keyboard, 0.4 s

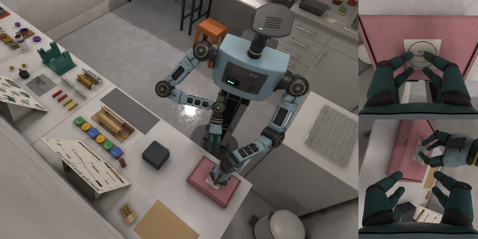R 252 1071 510, -8 67 -74, -8 -75 -66, 59, tips 19 -38 131, 19 38 131, -19 38 131, -19 -38 131. L 287 1149 373, -2 100 -3, -81 0 59, 18, tips 19 17 131, 19 -17 131, -19 -17 131, -19 17 131. Base. Camera 1253, 6 84 54, 100 -7 0

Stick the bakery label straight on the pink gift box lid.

L> d1 f12 w1
